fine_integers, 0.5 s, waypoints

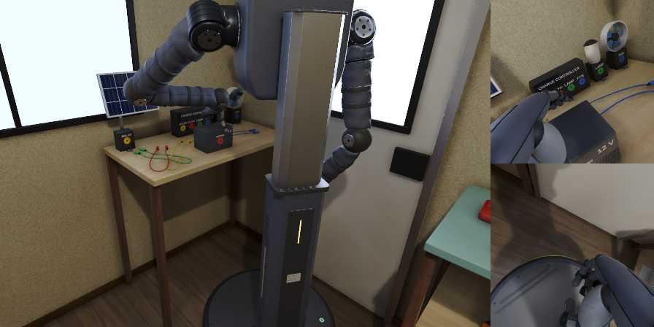R 161 -139 518, -16 61 -78, 27 -73 -63, 11, tips 18 29 106, 18 65 108, 6 43 74, -10 40 66, -22 39 59. L 491 118 912, 30 -23 -93, -92 -34 -21, 96, tips 14 24 116, 21 -118 117, 4 -118 118, -13 -119 114, -28 -115 94. Base. Camera -851 361 1319, 88 -25 -40, -25 -97 3
16097,-13879,51820,-24304,-4137,813,1055,1760,2874,10645,1771,6510,10757,608,4347,7436,-991,4017,6607,-2159,3922,5943,49133,11804,91169,24937,-17963,5990,9600,1437,2396,11643,2089,-11777,11687,435,-11797,11769,-1255,-11860,11448,-2792,-11540,9390,0,0,0

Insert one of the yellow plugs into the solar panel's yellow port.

16105,-13880,51813,-24303,-4136,813,1079,1762,2913,10669,1764,6521,10761,605,4349,7447,-993,4009,6535,-2139,3925,6016,49632,13764,89104,26764,-15556,5823,9600,1438,2428,11628,2156,-11736,11659,442,-11819,11763,-1246,-11886,11473,-2817,-11589,9369,1,0,1
